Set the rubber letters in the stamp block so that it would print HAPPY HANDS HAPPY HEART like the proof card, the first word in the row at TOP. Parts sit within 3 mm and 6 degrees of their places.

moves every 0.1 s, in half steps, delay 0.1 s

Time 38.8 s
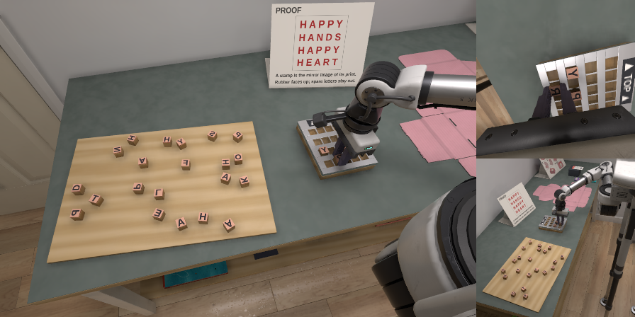C556 R564640344501600499476501597019e633553293

R500508500
R500504500
hold
hold
R500500500500500500510
R500500500500500500507
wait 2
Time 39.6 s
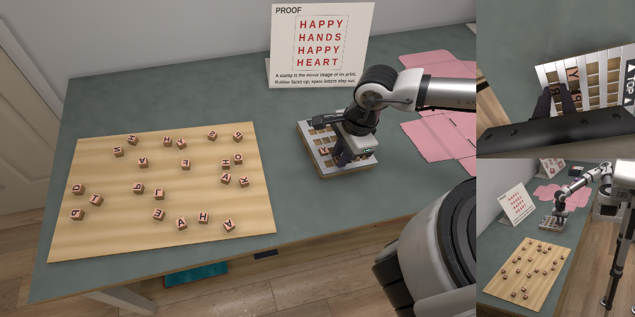C556 R564642344501600499476501597019e633553294

hold
hold
hold
hold
R500482500
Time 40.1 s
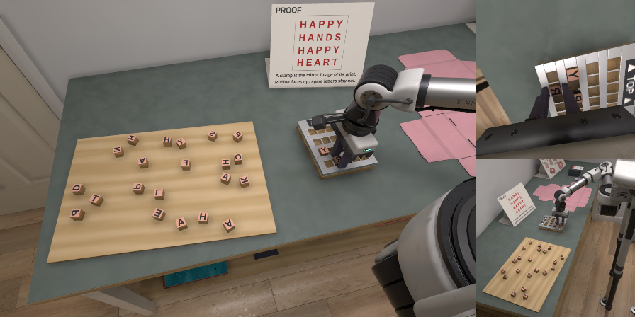C556 R564642344501600499476501597026e633553294

R494464499500500500505
R463460492500502500500
R425468486500504500500
R394480483500506500500
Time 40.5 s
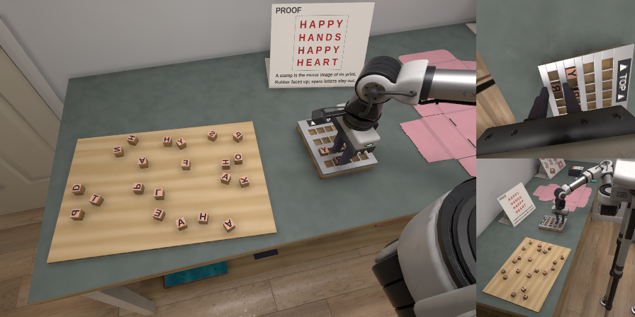C556 R561636343501600499476501597031e632550294

R379492481500510500500
R373498480500514500500
R373500480500514500500
R374500478500514500500
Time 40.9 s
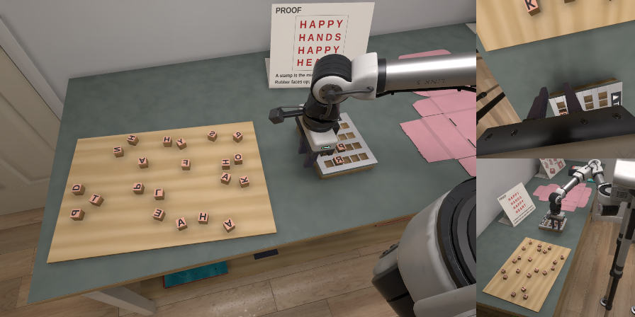C556 R537633339501600499483501599031e620549313

R374500478501516503500
R373500480501516503500
R373500480500514500500
R373500480500514500500
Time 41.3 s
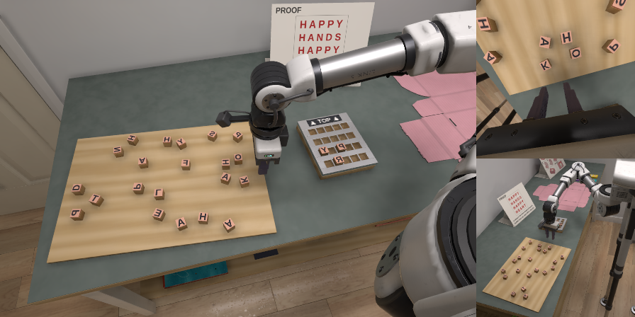C556 R511633334500600500494500600031e598550333

R373500480502514501500
R373500480502516501500
R373500480500516500500
R373500480499514502500
